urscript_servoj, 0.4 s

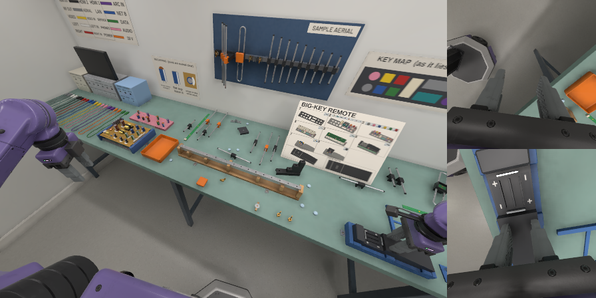R joints 141 88 22 102 -67 -87 139, 419 -490 917, 0 -1 -100, 98 -18 0, 30. L joints 128 110 74 112 -33 -149 -6, 325 544 1091, 1 0 -100, 94 34 1, 50. Torso joints 804. Base. Head 14 46. Camera 122 25 1522, 68 17 -71, 25 -97 0
servoj([2.4627, 1.5394, 0.3871, 1.7735, -1.1626, -1.5235, 2.4261]) # right
rq_move(173) # right
servoj([2.2351, 1.9151, 1.2934, 1.9557, -0.5759, -2.6023, -0.1006]) # left
rq_move(120) # left
set_torso([0.804])
set_base([0.000, 0.000, 0.0000])
set_head([0.2483, 0.7982])

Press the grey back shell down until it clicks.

servoj([2.4648, 1.5181, 0.3727, 1.7592, -1.1493, -1.5050, 2.4141]) # right
servoj([2.2289, 1.9037, 1.2997, 1.9544, -0.5667, -2.6055, -0.0889]) # left
set_torso([0.802])
set_base([0.000, 0.000, 0.0009])
